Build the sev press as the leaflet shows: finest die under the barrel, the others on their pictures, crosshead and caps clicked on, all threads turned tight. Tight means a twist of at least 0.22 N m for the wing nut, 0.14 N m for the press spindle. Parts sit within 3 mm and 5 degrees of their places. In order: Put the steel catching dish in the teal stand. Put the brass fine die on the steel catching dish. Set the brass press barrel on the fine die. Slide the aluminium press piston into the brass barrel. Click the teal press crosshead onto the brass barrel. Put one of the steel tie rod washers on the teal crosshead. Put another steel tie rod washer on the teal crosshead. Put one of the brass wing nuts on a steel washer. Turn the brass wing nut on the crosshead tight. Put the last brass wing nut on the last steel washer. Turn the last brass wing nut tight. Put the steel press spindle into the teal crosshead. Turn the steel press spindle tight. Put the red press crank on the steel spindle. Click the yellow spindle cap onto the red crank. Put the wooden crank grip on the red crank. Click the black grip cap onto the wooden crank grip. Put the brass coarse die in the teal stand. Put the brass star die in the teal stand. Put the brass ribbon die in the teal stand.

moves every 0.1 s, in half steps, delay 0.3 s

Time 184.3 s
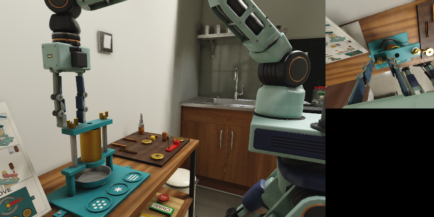C509 R441527377499600500544500590047e527438386

R516482566
R520494588500502500500
R525504601500504500500
R525512603500506500500
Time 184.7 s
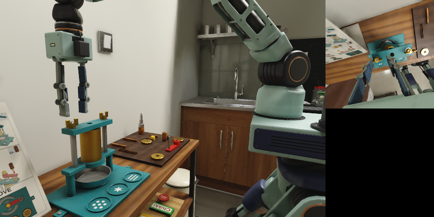C509 R442519383499600500545500589045e530434390

R525516601500506500500
R525516601502506500500
R525514603502506500500
R525514601500506500500
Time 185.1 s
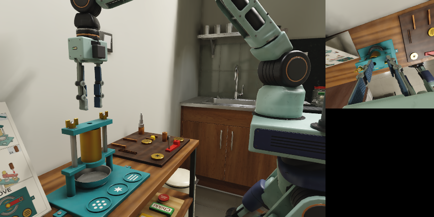C509 R447520405498600500548501588044e533429399

R523516599500506500500
R525516603e499504533
R525514599502504500500
R524514597502506500500
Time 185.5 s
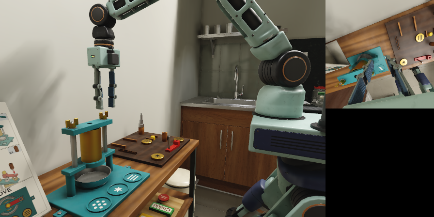C509 R452524427498600500552501586044e534428408

R525516601500506500500
R524516605500506500500
R523516603502506500500
R525516599502506500500
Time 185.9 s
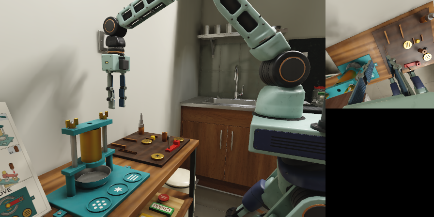C509 R457527449499600501555500584044e533429416

R525514601500506500500
R525514599500506500500
R525516603502506500500
R525516601502506502500
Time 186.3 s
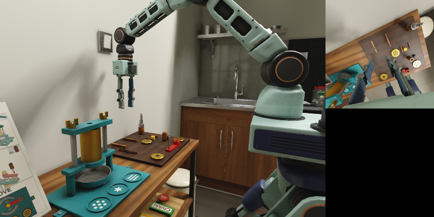C509 R462531472499600501558500581044e532433427

R525516599502506502500
R523518599
R521524590500504500500
R521528579
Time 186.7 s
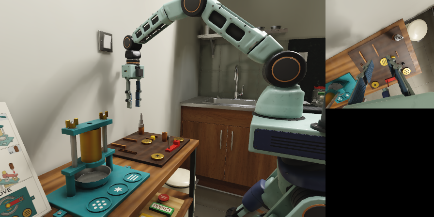C509 R467534494499600501562500578044e531440439

R515528560
R508528539
R504522520
R501514506
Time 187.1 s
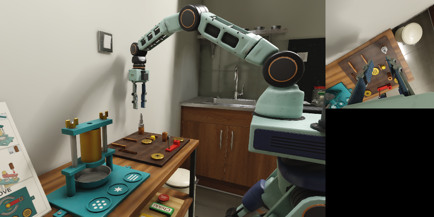C509 R471539513499600501564500577044e530450451

R500506500
hold
hold
R500500500
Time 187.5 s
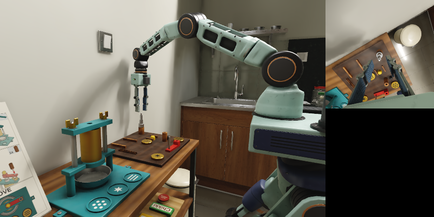C509 R472543517499600501564499577044e530452453

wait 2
R500514500500504500500
R500528498
R500546498
R500554498
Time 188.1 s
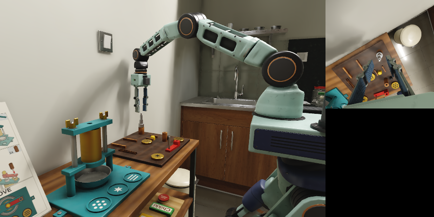C509 R472543517499600502564499577044e529452453

R500556500
R500556500
R500546500
R500534500
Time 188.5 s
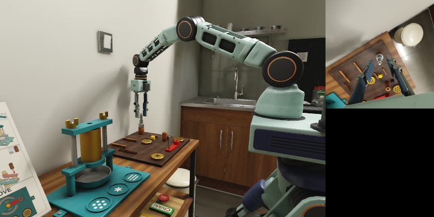C509 R472554516499600501565499576044e528457454

R500520500e491512498
R500514500
R500508500
R500502500
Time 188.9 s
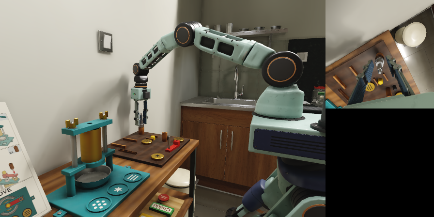C509 R472563516499600501565499576044e526460454

hold
R500498500500502500460
R500500500500502500460
R500500500500500500460
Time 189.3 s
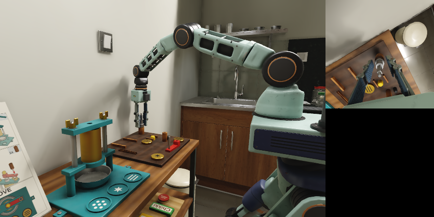C509 R472564516499600502565499576044e526461454

R500500500500500500463
hold
hold
hold
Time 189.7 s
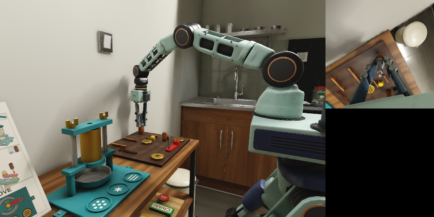C509 R472564516499600501566499575029e526461454

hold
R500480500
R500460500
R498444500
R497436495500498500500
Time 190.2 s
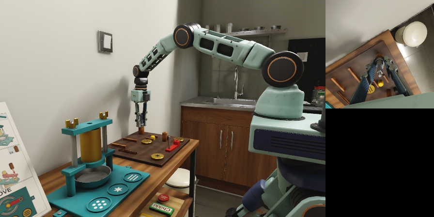C509 R472564516499600501566499575028e526460454

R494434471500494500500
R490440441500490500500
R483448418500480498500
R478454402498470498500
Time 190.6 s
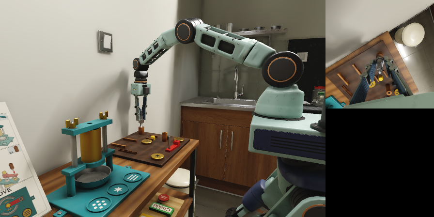C509 R472552515499600502565500576029e528453451

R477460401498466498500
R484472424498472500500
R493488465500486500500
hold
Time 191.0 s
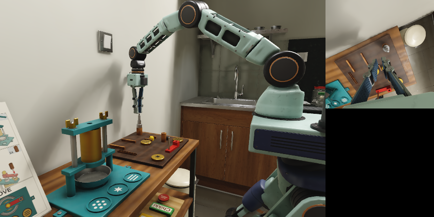C509 R468541497498600502551499586002e530440439

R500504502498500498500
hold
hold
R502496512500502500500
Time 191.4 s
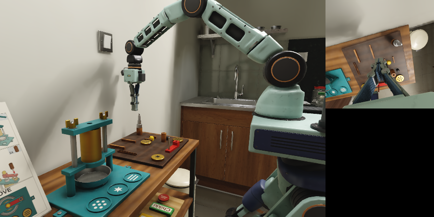C509 R467538490498600502543499590000e531438437

R503494526500504500540
R505502546500510500540
R509514563500514500540
R510520569500516500540
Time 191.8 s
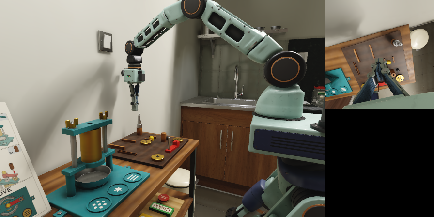C509 R467538492499600501544500590000e531439438

R509520565500516500529
R507516552500512500500
R505512536500508500500
R503508524
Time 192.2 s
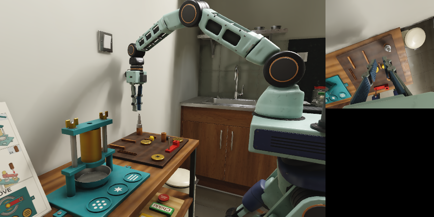C509 R469541505499600501553500585036e529447447

R503506514
R501502506
hold
hold
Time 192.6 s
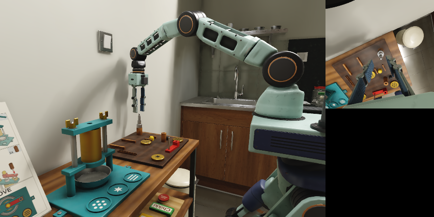C509 R470543512499600501557500582044e529452451

R498504500500506500500
R498510500502512500500
R500524500502510500500
R500538500500508500500
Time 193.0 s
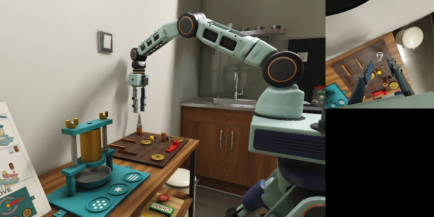C509 R470543513499600501558500581044e529452451

R500556502
R500566500
R500564498
R500550500
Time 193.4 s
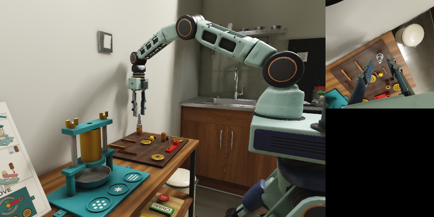C509 R469551513500600501563499577044e527455452

R500536500
R500522500
hold
R500502500
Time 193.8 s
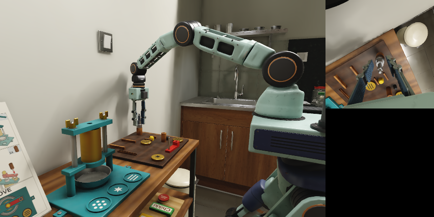C509 R469563513500600501563499578044e525460453

R500500500500500502460
R500500500500500502460
R500498500500500500460
R500500500500500500462
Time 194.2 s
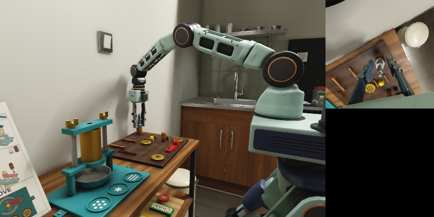C509 R469564513499600501563500578044e525460453

R500500500
hold
hold
hold
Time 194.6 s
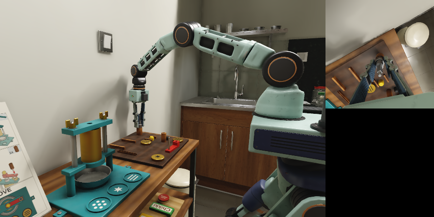C509 R469564513499600501563500578029e526460453

R500482500
R500464500
R498446500
R498438500
R500434500
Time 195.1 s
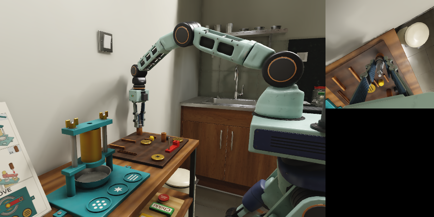C509 R469562513499600501563500578029e526458453

R499434496
R497440478500496498500
R493444455500492498500
R485448428500484500500
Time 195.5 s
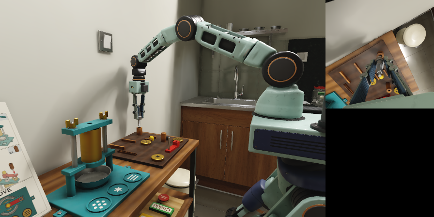C509 R469549513498600501563500578029e528452451

R481454410500476500500
R480462404500468500500
R482468406500464498500e507460445
R482470404498464498500
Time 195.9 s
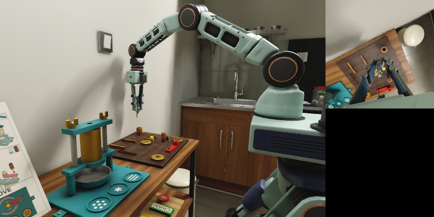C509 R467537501498600501556500583029e531441441

R480470404498464500500
R480470404498464500500
R481470406498464500500
R480470404500462500500
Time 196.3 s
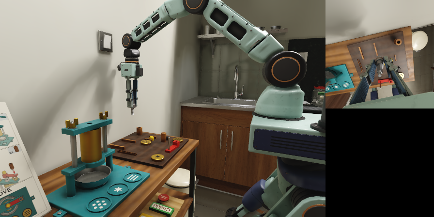C509 R464530480499600501532499595029e534433430

R481470406500464500500
R480468404498464500500
R480470404498464500500
R480470404500464500500
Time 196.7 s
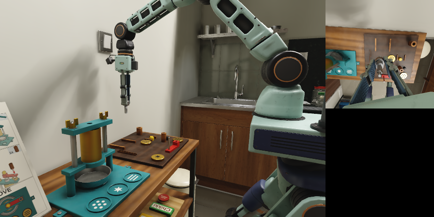C509 R460524459498600501505499600029e537427422

R481470406500464500500
R480468404498462500500
R482470406498464500500
R480472404498464500500
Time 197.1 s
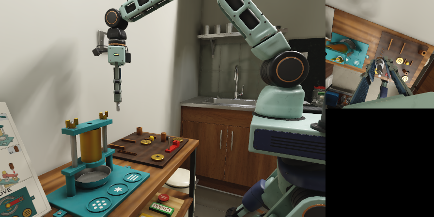C509 R456518438498600500478499597029e539424415

R480474404500464500500
R480480404500466500500
R482486402498468500500
R482500404498474500500
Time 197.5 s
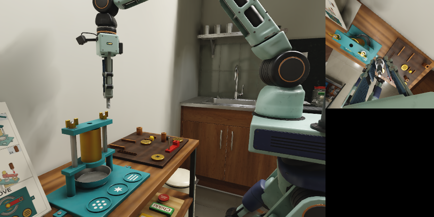C509 R452511417498600499452500587029e539424409

R483514418500482500500
R489528449
R496534478498498500500e491510486
R499528494
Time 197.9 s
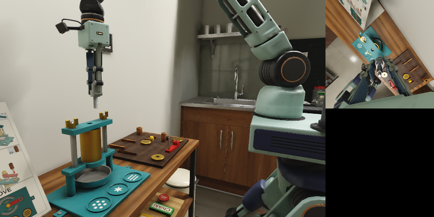C509 R448510396498600499434500575029e535427403

R500518498
R500508500
hold
hold
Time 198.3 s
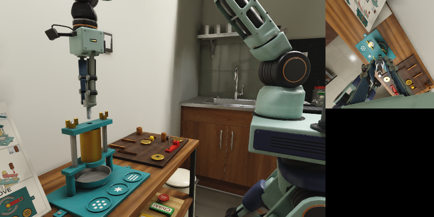C509 R447517391498600498432500573029e533429401

hold
R500500500502500500500
R500502502504500499500
R502504500
R502506500
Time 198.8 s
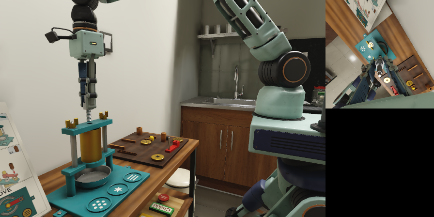C509 R447517391498600498432500573029e533429401

R500508502
R500508502
R500506500
R500498500
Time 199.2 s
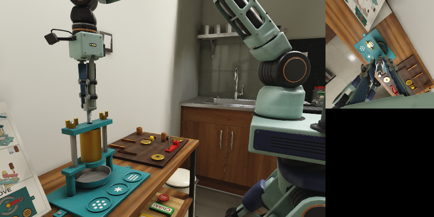C509 R447519391499600500432499573029e533429400

hold
hold
hold
hold
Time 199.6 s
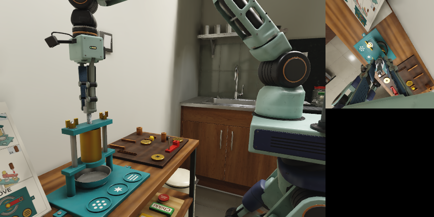C509 R447520391499600500432499573028e533430400

hold
R500500502502530500500
R500500502502564500500
R500500502502588500500
R500500500500602500500
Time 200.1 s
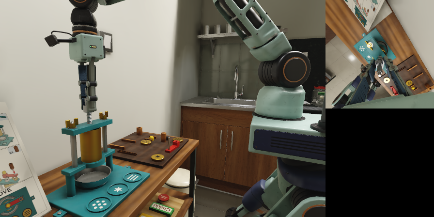C509 R447520391499600500434499575028e533430400

R500500500500608500500
R500500500500610500500
R500500500500608500500
R502500500500608500500
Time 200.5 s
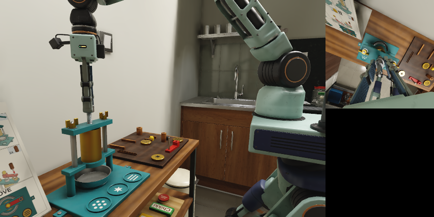C509 R447520391499600500496499600028e533430396

R500500500500610500500
R500500500500610500500
R500500500500610500500
R500500500500610500500
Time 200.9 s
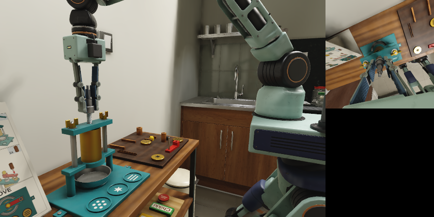C509 R447520391499600500570500571028e533431391

R500500500500606500500e500508471
R500500500500608500500
R500500500500608500500
R500500500500608500500
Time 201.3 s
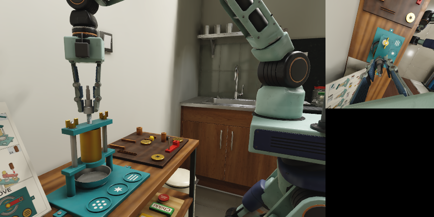C509 R447520391499600499600501496028e533432386

R500500500500608500500
R500500500500606500500
R500500500500596500500
R500498500500578500500
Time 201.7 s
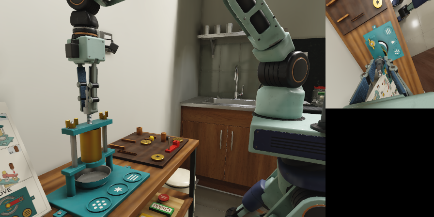C509 R447521391499600499566500425028e534434381

R500498500500546500500
R498498500500516500500
hold
hold
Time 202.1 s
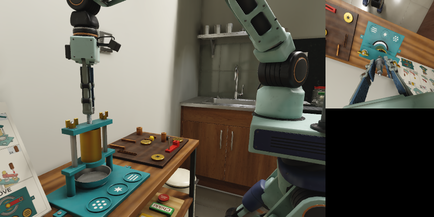C509 R447521391498600500508500400028e534435377

R500500500500500500510
hold
hold
R500500502
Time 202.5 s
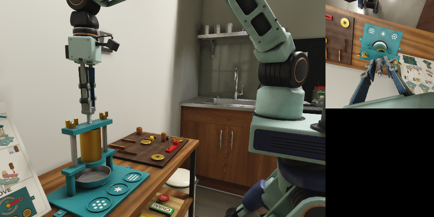C509 R447521391498600500505500400029e534435377

R500500502500482500500
R500500500500452500500
R500500500500424500500
R500500500500406500500
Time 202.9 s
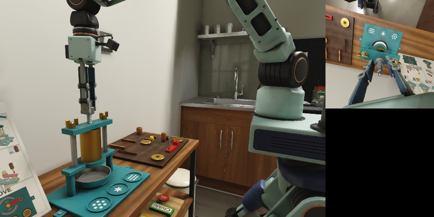C509 R447521391498600500510500400038e534435377

R500500500500394500500
R500500500500390500500
R500500500500392500500e499494516
R500500500500394500500
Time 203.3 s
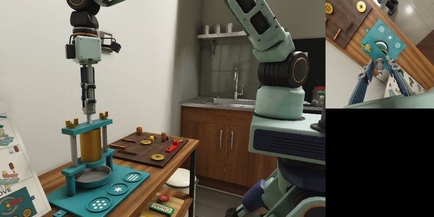C509 R447521391499600500569501428038e534433382

R500500500500392500500
R500500500500392500500
R500500500500392500500
R500500500500392500500
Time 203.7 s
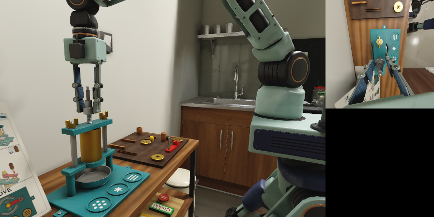C509 R447521391499600500600501502038e533432386

R500498500500390500500
R500498498500390500500
R500500498500392500500
R500500500500394500500
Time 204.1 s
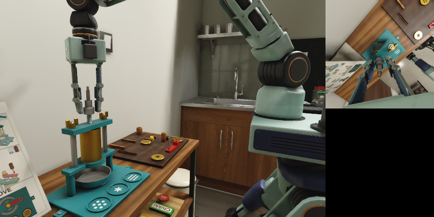C509 R447521391499600500568500574038e533431392

R500500502500390500500
R500500500498390500500
R500500500500390500500
R500500500500392500500
